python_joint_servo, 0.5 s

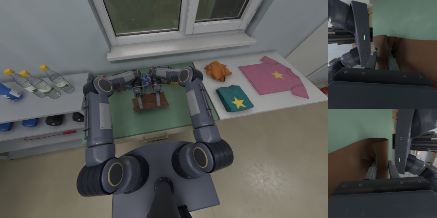R joints -4 79 16 50 -9 113 -59, 436 -47 796, -86 5 -50, -50 0 86, 32. L joints -3 77 13 52 -9 113 -62, 437 69 796, -87 -5 -49, 49 0 -87, 29. Torso joints 435. Base. Head -10 60. Camera 40 -12 1432, 49 -9 -87, -18 -98 0
right.servo_j([-0.072, 1.374, 0.282, 0.877, -0.159, 1.970, -1.023])
right.gripper.move(0.032)
left.servo_j([-0.053, 1.348, 0.233, 0.900, -0.151, 1.977, -1.080])
left.gripper.move(0.029)
torso.move(0.435)
base.move(0.000, 0.000, 0.000)
head.move(-0.178, 1.051)

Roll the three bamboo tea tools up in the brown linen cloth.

right.servo_j([-0.072, 1.373, 0.282, 0.878, -0.160, 1.970, -1.023])
right.gripper.move(0.030)
left.servo_j([-0.053, 1.346, 0.232, 0.904, -0.153, 1.973, -1.080])
left.gripper.move(0.026)
